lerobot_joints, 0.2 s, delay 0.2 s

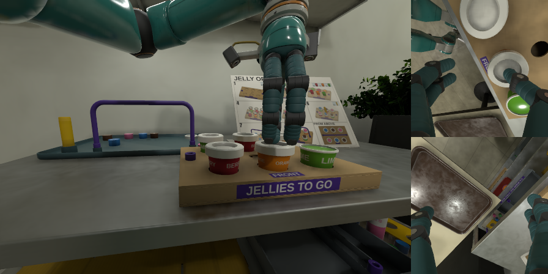R joints 150 81 -91 110 124 -98 -29, 418 -207 241, 0 0 -100, 0 100 0, 126, tips 0 -75 146, 12 74 147, -12 74 147. L joints 112 69 -68 120 -65 91 100, 382 130 94, -19 -8 -98, 91 36 -21, 67, tips 0 43 145, 12 -41 146, -12 -41 147. Torso joints 389. Base. Head 43 9. Camera 164 63 122, 72 67 -16, 68 -73 0
{"right_j1.pos": 149.5, "right_j2.pos": 80.8, "right_j3.pos": -91.2, "right_j4.pos": 110.2, "right_j5.pos": 124.2, "right_j6.pos": -98.4, "right_j7.pos": -28.7, "right_grip.pos": 100, "right_thumb_x.pos": 0.0, "right_thumb_y.pos": -74.9, "right_thumb_z.pos": 145.6, "right_index_x.pos": 11.5, "right_index_y.pos": 73.6, "right_index_z.pos": 146.7, "right_middle_x.pos": -11.5, "right_middle_y.pos": 73.6, "right_middle_z.pos": 146.7, "left_j1.pos": 112.5, "left_j2.pos": 69.1, "left_j3.pos": -67.6, "left_j4.pos": 120.1, "left_j5.pos": -65.2, "left_j6.pos": 91.0, "left_j7.pos": 99.7, "left_grip.pos": 53, "left_thumb_x.pos": 0.0, "left_thumb_y.pos": 42.6, "left_thumb_z.pos": 145.2, "left_index_x.pos": 11.5, "left_index_y.pos": -41.4, "left_index_z.pos": 146.3, "left_middle_x.pos": -11.5, "left_middle_y.pos": -41.3, "left_middle_z.pos": 146.6, "t1.pos": 389.0, "forward.pos": 0.0, "left.pos": 0.0, "turn_left.pos": 0.0, "pan.pos": 43.0, "tilt.pos": 9.4}

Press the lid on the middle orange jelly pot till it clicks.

{"right_j1.pos": 149.5, "right_j2.pos": 80.6, "right_j3.pos": -91.2, "right_j4.pos": 110.0, "right_j5.pos": 124.1, "right_j6.pos": -98.4, "right_j7.pos": -28.8, "right_grip.pos": 100, "right_thumb_x.pos": 0.0, "right_thumb_y.pos": -74.9, "right_thumb_z.pos": 145.6, "right_index_x.pos": 11.5, "right_index_y.pos": 73.6, "right_index_z.pos": 146.8, "right_middle_x.pos": -11.5, "right_middle_y.pos": 73.6, "right_middle_z.pos": 146.8, "left_j1.pos": 110.4, "left_j2.pos": 68.7, "left_j3.pos": -68.6, "left_j4.pos": 121.4, "left_j5.pos": -67.6, "left_j6.pos": 89.1, "left_j7.pos": 100.2, "left_grip.pos": 53, "left_thumb_x.pos": 0.0, "left_thumb_y.pos": 43.1, "left_thumb_z.pos": 145.2, "left_index_x.pos": 11.5, "left_index_y.pos": -41.7, "left_index_z.pos": 146.4, "left_middle_x.pos": -11.5, "left_middle_y.pos": -41.6, "left_middle_z.pos": 146.7, "t1.pos": 388.7, "forward.pos": 0.0, "left.pos": 0.0, "turn_left.pos": 0.0, "pan.pos": 43.0, "tilt.pos": 9.4}
